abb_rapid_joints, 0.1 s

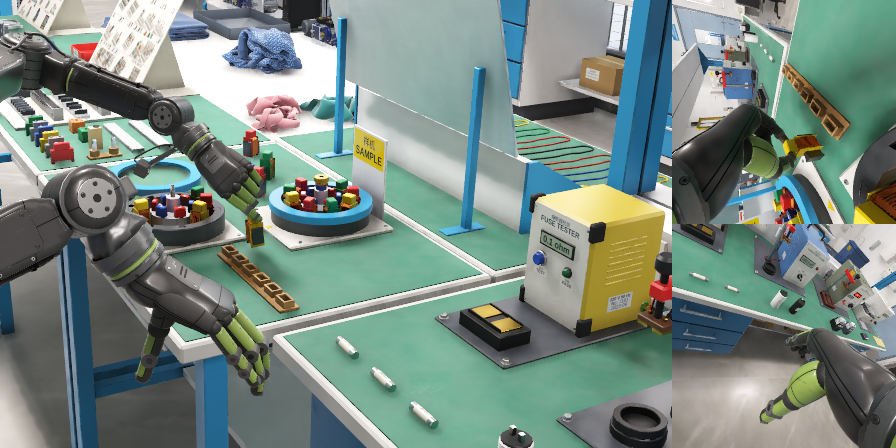R joints 96 97 -81 128 -105 74 -138, 381 -401 192, 1 0 -100, 99 -16 0, 96, tips 15 -12 123, 21 106 124, 4 106 125, -13 107 122, -28 104 102. L joints 84 78 -99 108 95 -25 -68, 516 323 79, 63 15 -76, -23 97 0, 7, tips 16 -31 124, 15 -63 125, 7 -44 64, -10 -41 57, -21 -41 52. Torso joints 380. Base. Camera 335 -1310 733, 18 91 -38, 98 -18 3
T_ROB_R: MoveAbsJ [96.5,96.5,-80.8,128.1,-105.2,74.3,-137.7], vmax, fine, tool0;
T_ROB_R: g_MoveTo 96.0;
T_ROB_R: Set_thumb [15.0,-12.0,123.1];
T_ROB_R: Set_index [21.1,105.6,124.2];
T_ROB_R: Set_middle [4.0,106.2,125.3];
T_ROB_R: Set_ring [-12.5,106.7,121.6];
T_ROB_R: Set_little [-28.1,104.4,102.2];
T_ROB_L: MoveAbsJ [84.4,78.0,-98.8,107.8,94.8,-24.9,-67.5], vmax, fine, tool0;
T_ROB_L: g_MoveTo 7.0;
T_ROB_L: Set_thumb [15.6,-31.3,124.1];
T_ROB_L: Set_index [15.4,-62.9,124.9];
T_ROB_L: Set_middle [6.9,-43.7,64.2];
T_ROB_L: Set_ring [-9.6,-40.9,57.5];
T_ROB_L: Set_little [-21.5,-41.0,51.9];
Set_torso [380.2];
Set_base [0.0,0.0,0.0];

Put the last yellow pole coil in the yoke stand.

T_ROB_L: MoveAbsJ [84.4,78.0,-98.7,107.9,94.6,-24.9,-67.4], vmax, fine, tool0;
T_ROB_L: g_MoveTo 0.0;
T_ROB_L: Set_thumb [16.8,-44.6,120.7];
T_ROB_L: Set_index [17.3,-50.4,121.0];
T_ROB_L: Set_middle [6.8,-44.2,63.4];
T_ROB_L: Set_ring [-9.7,-41.0,57.4];
T_ROB_L: Set_little [-21.4,-41.8,51.2];
